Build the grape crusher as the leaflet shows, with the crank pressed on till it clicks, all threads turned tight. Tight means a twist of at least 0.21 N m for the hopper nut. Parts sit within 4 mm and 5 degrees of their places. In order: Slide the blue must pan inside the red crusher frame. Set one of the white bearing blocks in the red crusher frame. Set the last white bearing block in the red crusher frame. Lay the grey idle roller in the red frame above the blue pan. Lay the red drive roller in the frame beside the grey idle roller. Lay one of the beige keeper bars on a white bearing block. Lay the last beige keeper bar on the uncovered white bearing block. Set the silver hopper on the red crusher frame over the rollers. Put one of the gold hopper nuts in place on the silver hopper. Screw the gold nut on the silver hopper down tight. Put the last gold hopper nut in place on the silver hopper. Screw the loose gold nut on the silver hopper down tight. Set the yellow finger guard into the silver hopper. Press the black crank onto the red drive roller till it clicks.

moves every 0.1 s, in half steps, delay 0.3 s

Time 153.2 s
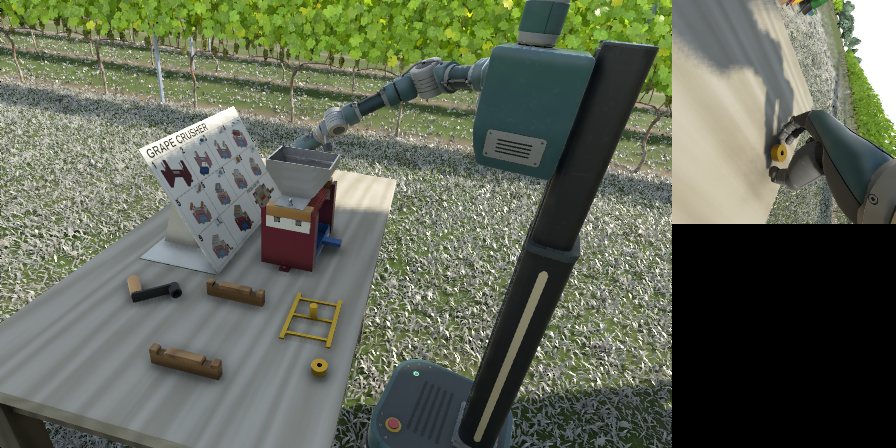C529 R482631594501591540400500502044t515517624i524576625m506577626r490540566l479539560e576543566

Rt500508500i500492500m500491500
Rt500512500i500488500m500487500
Rt500511500i500488500m500488500
Rt500509500i500495500m500494500
Rt500499500i500497500m500498499
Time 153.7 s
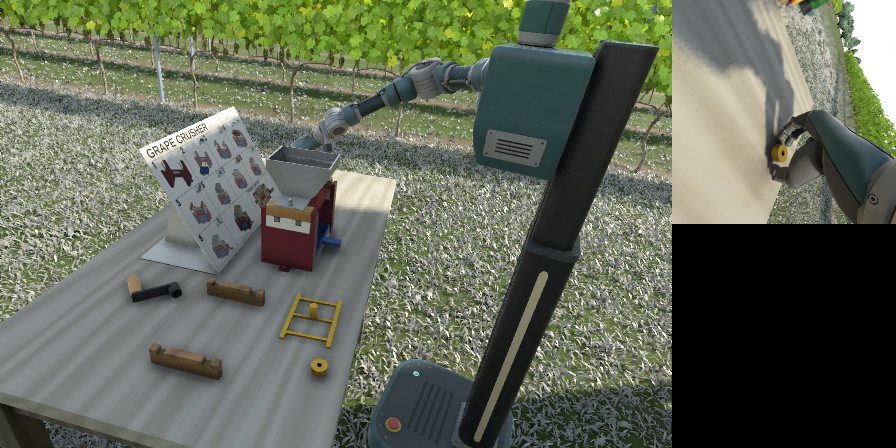C529 R482631594501591540400500502029t515525624i524569626m506568626r490540566l479539560e576544566

Rt500505498i500498499m500496498r500500499l500500499
Rt501511496i499495498m500493496r500500497l500500497
Rt502516496i499494498m500492497l501500497
Rt501514496r500500497
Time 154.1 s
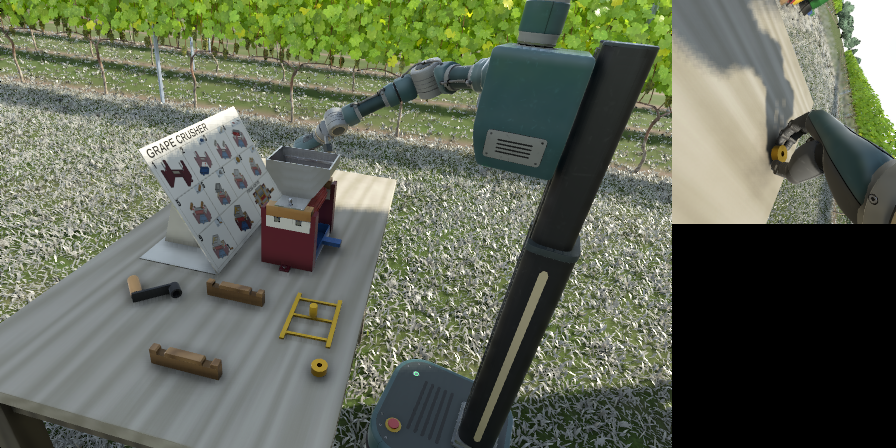C529 R482631594501591540400500502023t515527625i524564626m506564626r490540566l479539559e576543566

Rt501512497i499495499r500500497l501501498
Rt500509498i500496499m499494498l501501498
Rr500500497l500500498
R501494496l500500498
